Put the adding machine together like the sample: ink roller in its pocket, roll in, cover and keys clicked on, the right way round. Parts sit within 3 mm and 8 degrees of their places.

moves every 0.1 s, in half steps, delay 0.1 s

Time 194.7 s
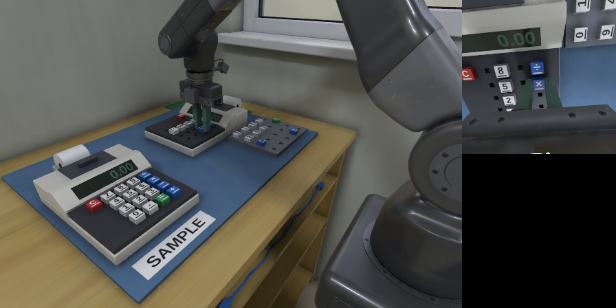C530 R481580423500600500581500441019e520458368

R502524498
hold
R502522498498500500500
R502510498
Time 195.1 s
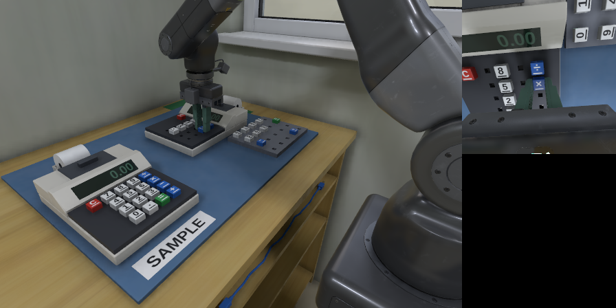C530 R481580424500600501581500441019e520458368

R502496498
R502492498
hold
hold
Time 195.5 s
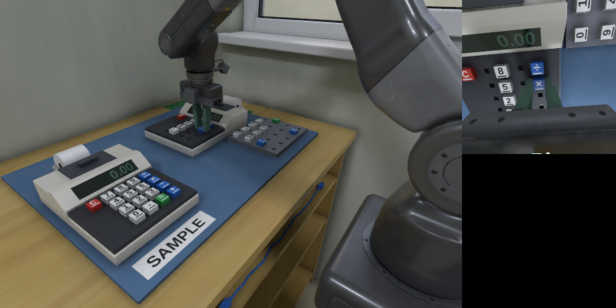C530 R481580424500600500581500441019e520458368

R502496498500500500510
R502498498500500500508
hold
hold
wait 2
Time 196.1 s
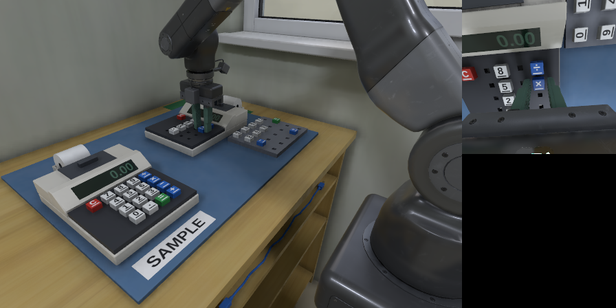C530 R481580423500600500581500441027e520458368

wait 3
R500490498
R504478498500496500500
R516468496500482500500
R532468492500466500500
